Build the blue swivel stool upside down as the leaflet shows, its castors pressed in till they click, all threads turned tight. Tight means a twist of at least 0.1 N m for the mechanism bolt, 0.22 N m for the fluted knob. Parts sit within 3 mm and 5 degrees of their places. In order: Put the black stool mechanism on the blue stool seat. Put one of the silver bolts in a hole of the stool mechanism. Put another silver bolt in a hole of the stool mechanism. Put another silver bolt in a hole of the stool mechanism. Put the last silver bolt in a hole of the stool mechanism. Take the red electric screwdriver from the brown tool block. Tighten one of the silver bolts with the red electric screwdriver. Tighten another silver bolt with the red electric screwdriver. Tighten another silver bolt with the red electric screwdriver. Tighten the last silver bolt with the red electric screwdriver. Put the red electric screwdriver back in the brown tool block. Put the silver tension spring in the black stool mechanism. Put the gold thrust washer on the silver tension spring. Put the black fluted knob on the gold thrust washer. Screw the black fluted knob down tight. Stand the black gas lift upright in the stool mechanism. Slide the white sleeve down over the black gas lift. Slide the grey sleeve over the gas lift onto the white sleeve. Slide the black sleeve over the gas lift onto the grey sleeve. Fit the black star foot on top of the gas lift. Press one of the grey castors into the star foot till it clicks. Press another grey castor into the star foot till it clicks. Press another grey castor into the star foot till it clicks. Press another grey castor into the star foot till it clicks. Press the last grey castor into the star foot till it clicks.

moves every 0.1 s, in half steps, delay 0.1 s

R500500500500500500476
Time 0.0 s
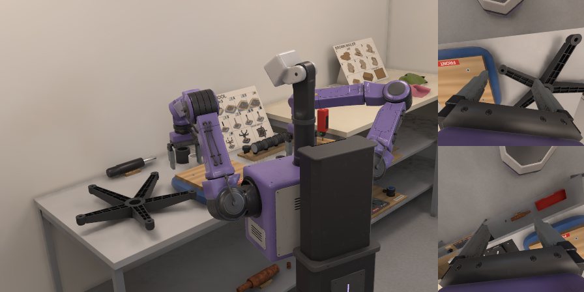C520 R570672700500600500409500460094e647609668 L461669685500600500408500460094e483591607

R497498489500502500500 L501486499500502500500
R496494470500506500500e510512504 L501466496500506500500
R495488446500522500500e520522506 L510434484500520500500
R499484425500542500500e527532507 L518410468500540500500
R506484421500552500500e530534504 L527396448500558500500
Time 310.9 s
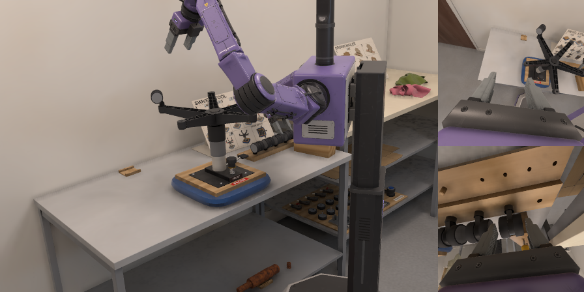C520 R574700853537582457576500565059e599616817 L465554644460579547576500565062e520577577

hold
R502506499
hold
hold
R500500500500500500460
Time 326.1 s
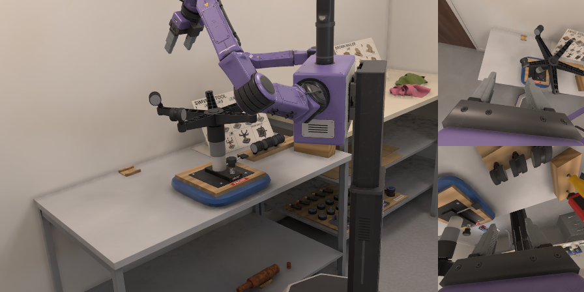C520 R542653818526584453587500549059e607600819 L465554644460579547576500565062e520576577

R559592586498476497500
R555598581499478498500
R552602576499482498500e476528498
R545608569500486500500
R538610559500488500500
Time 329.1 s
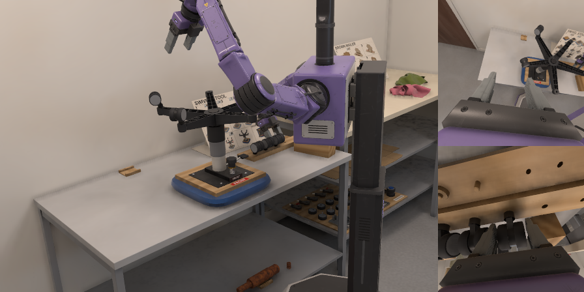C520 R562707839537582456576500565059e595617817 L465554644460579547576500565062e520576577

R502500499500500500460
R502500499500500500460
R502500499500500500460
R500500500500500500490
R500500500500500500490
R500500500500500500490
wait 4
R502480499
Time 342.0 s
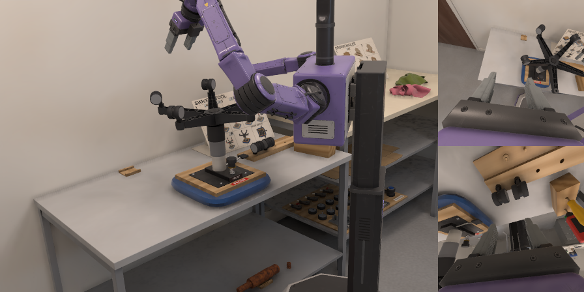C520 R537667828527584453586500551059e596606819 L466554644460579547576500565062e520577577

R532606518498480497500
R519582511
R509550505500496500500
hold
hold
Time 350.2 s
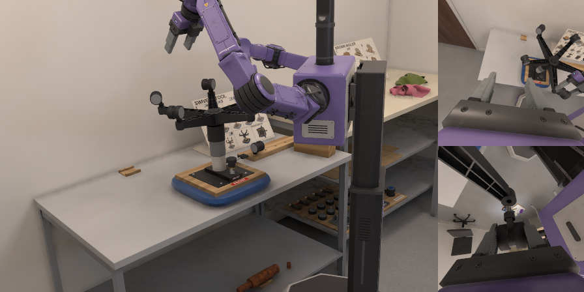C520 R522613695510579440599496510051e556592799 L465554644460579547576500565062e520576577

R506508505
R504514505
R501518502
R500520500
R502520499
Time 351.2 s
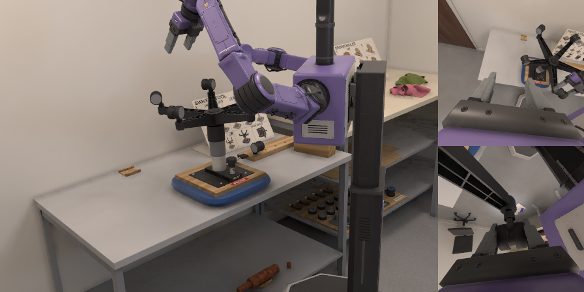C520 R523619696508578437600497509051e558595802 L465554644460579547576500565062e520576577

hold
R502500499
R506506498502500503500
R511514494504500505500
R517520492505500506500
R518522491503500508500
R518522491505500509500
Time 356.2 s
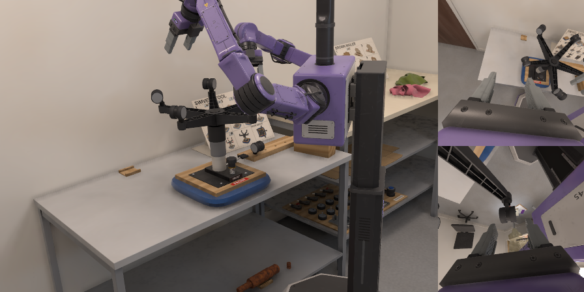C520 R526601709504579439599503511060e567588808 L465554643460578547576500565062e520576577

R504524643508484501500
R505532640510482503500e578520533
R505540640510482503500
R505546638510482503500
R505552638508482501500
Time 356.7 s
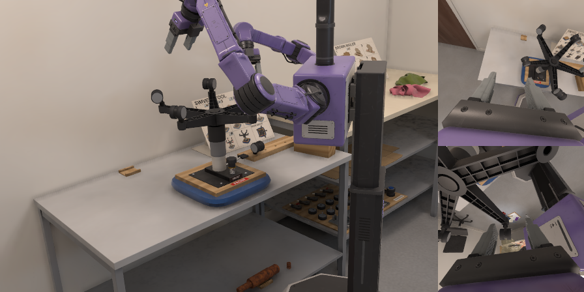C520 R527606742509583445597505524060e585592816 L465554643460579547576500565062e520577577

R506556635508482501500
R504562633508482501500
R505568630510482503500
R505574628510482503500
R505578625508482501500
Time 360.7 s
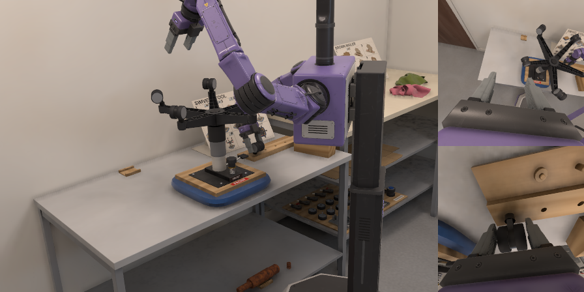C520 R534708817527591469575500566060e590616816 L465554644460579547576500565062e520576577

R500500500500500500460
R500500500500500500460
R500500500500500500490
R500500500500500500490
R500500500500500500490
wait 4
R502480499
R502456496
R504424492
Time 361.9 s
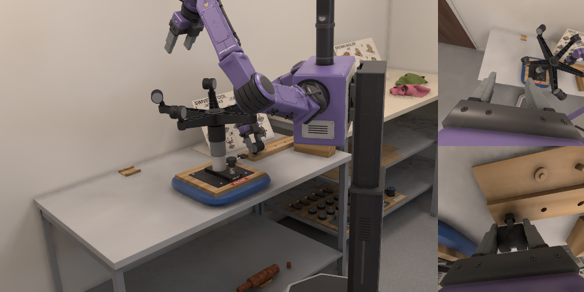C520 R534707817527591469575500566051e590615816 L465554644460579547576500565062e520576577

R505400486
R506382475499500498500
R507372464499502498500e545464509
R509368453498502497500e545470506
R510368447498504497500
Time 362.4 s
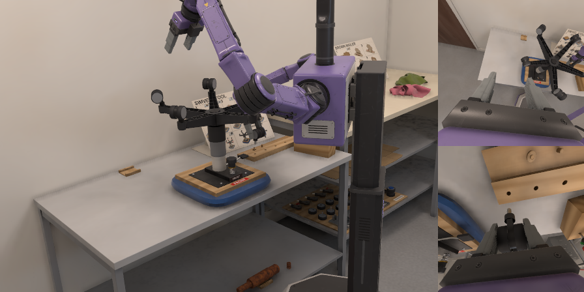C520 R535687813527591469576500565051e599607819 L465554644460579547576500565062e520576577

R509370443
R509372440499504496500
R508372435
R510374434498504497500
R509374430498502497500
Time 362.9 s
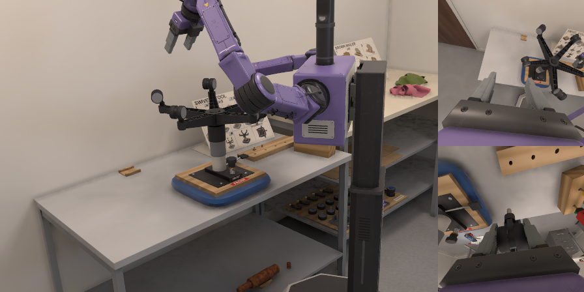C520 R537660801527591468577499563051e606601819 L465554644460579547576500565062e520576577

R511376429498504497500
R511378426
R511380423498504497500
R510382419
R511384416496502495500
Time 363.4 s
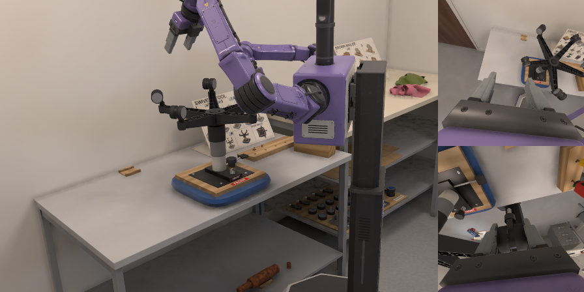C520 R540634786527590467579499561051e606596819 L465554644460579547576500565062e520576577

R511388413498502497500
R513398409498504497500
R513424412e458484495
R510458421
R507498444
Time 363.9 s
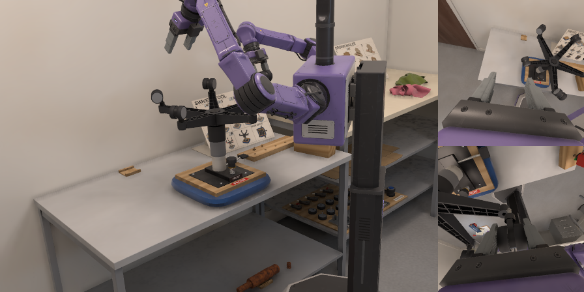C520 R542611768528590466580498560051e599590818 L465554644460579547576500565062e520576577

R503526468
R502530486
hold
R500508500
R500502500
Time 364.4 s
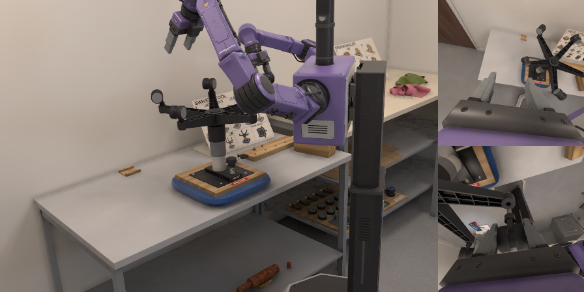C520 R543613760529589465580498560051e597592818 L465554644460579547576500565062e520576577

hold
hold
hold
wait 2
R498500504496500498500
R498502507493500498500
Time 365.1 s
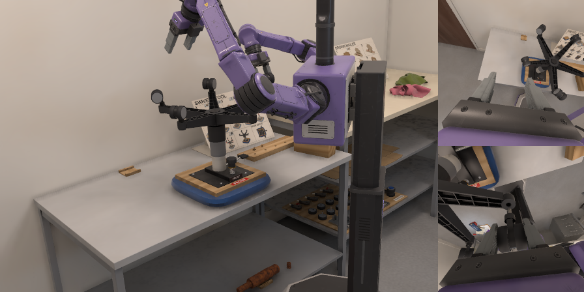C520 R543614760528589465580498560051e597592818 L465554644460579547576500565062e520576577

R499508508
R501512504
R501516502
R502516499
R502518499
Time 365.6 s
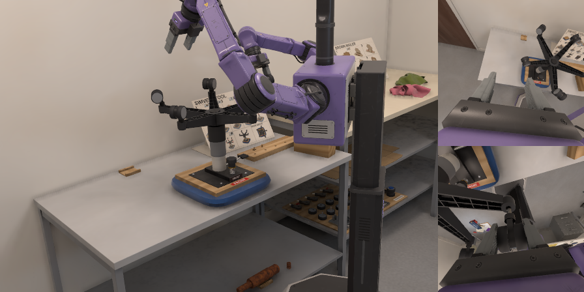C520 R543616761529588462580499560051e598593819 L465554644460579547576500565062e520576577

R500518500
R500518500
R500516500
hold
R500506500
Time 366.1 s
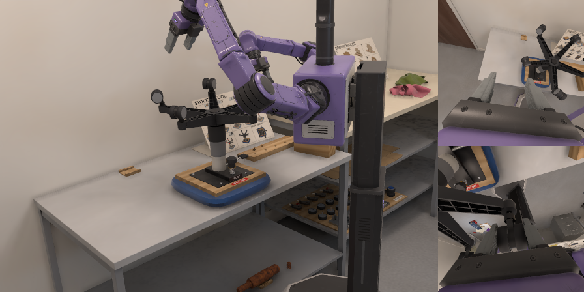C520 R543619761529588462580499560051e599594819 L465554644460579547576500565062e520576577

hold
hold
hold
R506506501500500503500
R510512503498500504500
R515518503498500507500
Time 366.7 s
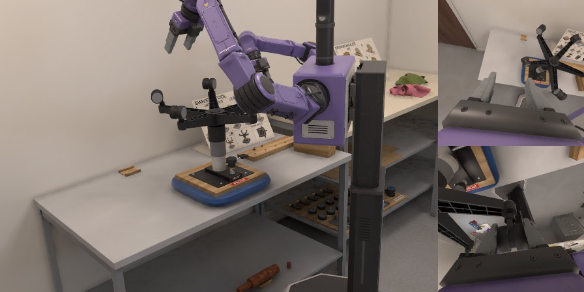C520 R543620761529588462580499560051e599595819 L465554644460579547576500565062e520576577

R516520505498500507500
R518520507498500507500
R516520505498500507500
R512522503498500507500
R510520503
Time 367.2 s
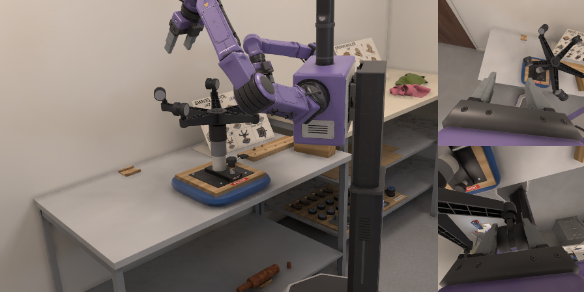C520 R546624762524589461580504559051e606596819 L465554643460579547576500565062e520576577

R506516501
R503512500
hold
hold
R503518500500500500500
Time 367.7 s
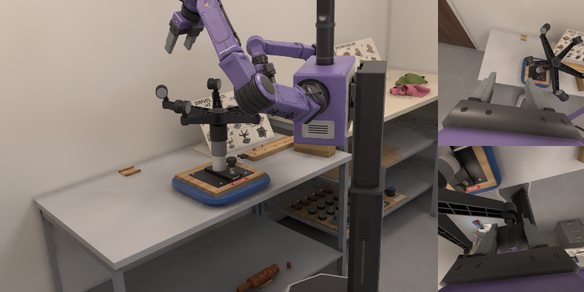C520 R547626762522589460580507559051e609597819 L466554643460578547576500565062e520576577

R506526498498500501500
R508532497
R508536497498500501500
R508536497
R504532499
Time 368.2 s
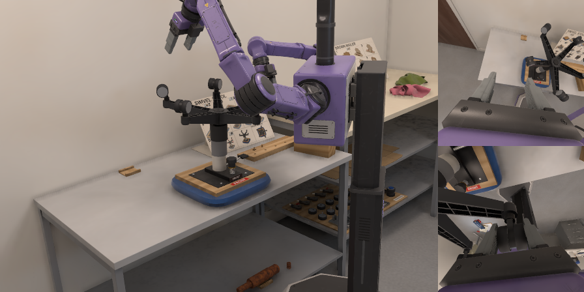C520 R548627762521589459580508559051e611597819 L466554643460578547576500565062e520576577

R500520503
R498502507500500500500 L498500507
hold
hold
hold
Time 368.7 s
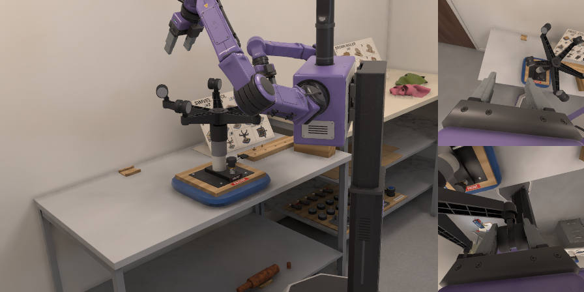C520 R548627762522589459580508559051e611597819 L465554643460579547576500565062e520577577

R502506503
hold
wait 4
R494496502502502499500
R486486501504502495500
R482478499507502492500
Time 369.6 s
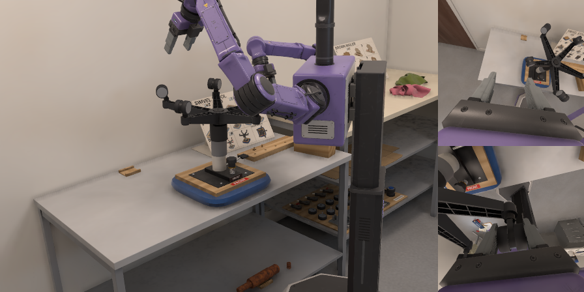C520 R548627762522589459580507559051e610597819 L465554643460579547576500565062e520576577

R482474499505502494500
R486480498
R494486499
R500492500501500502500
hold
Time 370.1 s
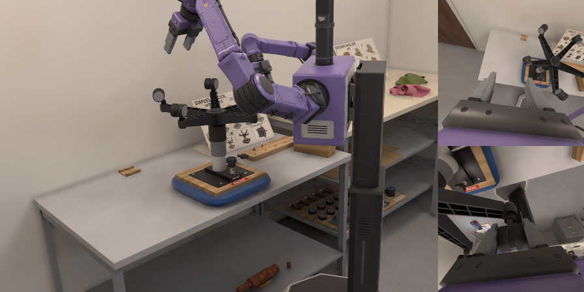C520 R545623762527588462581501559051e603595819 L465554643460579547576500565062e520576577

hold
hold
hold
R499502508500498503500
R497508515500494503500
R493508523500490503500
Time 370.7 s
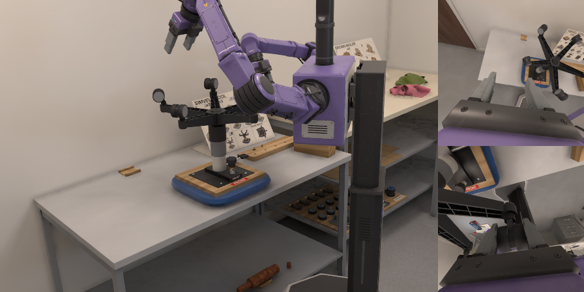C520 R545623762528588462580501560051e602595819 L465554643460579547576500565062e520576577

R489504531500486503500
R485502537501482502500
R483500536501482502500
R483500536501482502500
R481500535501482502500
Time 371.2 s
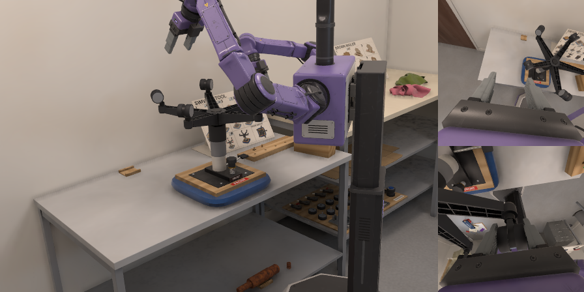C520 R543624767530588464574502568051e601594819 L465554644460579547576500565062e520576577

R480500536501482502500
R480500536501482502500
R478500534501482502500
R480500530501484502500
R484500522501488502500
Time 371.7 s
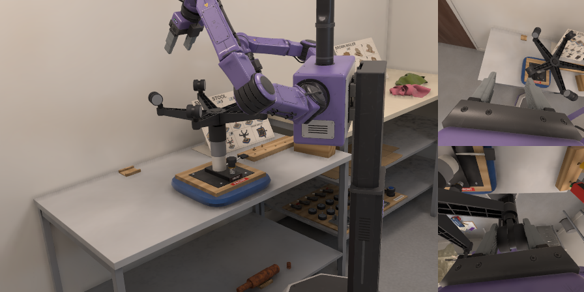C520 R538624776535589470562502579051e597592818 L465554643460579547576500565062e520576577

R491502512501494502512
hold
hold
R500500500500500500500
hold
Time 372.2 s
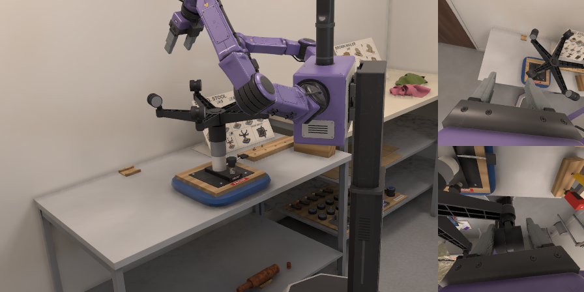C520 R536624778537589472557502582063e595590818 L465554644460579547576500565062e520576577

hold
hold
hold
R500476500
R500452500
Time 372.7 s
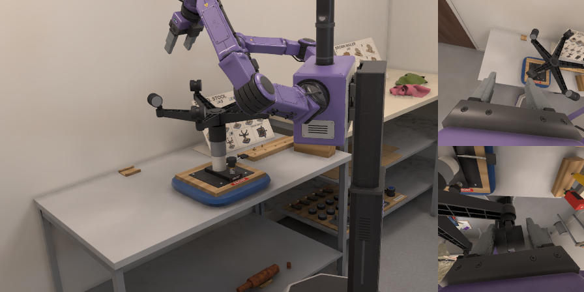C520 R536624778537589472557502582063e595590818 L465554644460579547576500565062e520576577

R500418500e498452491
R500398500e499426483
R502378499e502402473
R502370499e506388462
R502384499e508394458
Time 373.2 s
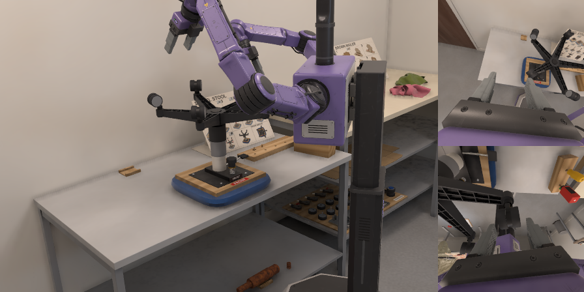C520 R536608779537589472557502582063e594579815 L465554644460579547576500565062e520576577

R500408500e509412460
R501446502e508446471
R501474502
hold
hold
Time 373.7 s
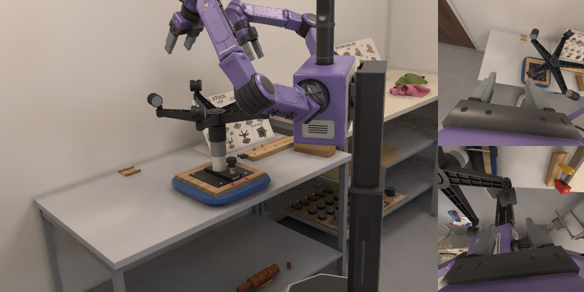C520 R536590778537589472557502582063e596563808 L465554643460579547576500565062e520576577

hold
hold
hold
hold
hold
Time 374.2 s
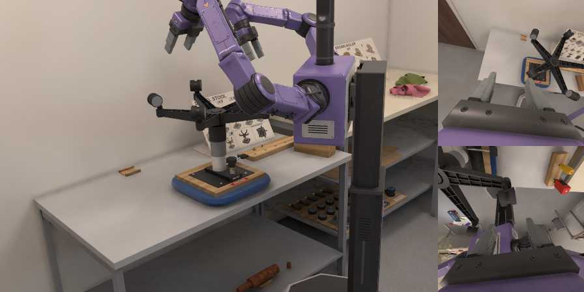C520 R536590779537589472557502582063e596563808 L465554644460579547576500565062e520576577

hold
hold
hold
hold
hold
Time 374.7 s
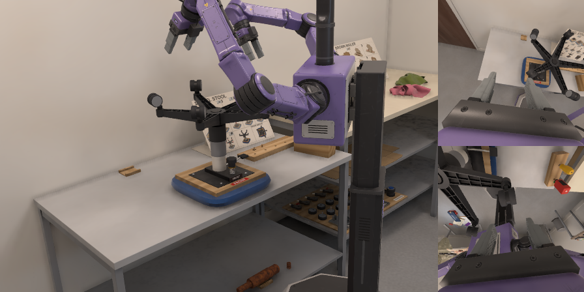C520 R536590779537589472557502582063e596563808 L465554644460579547576500565062e520576577

done
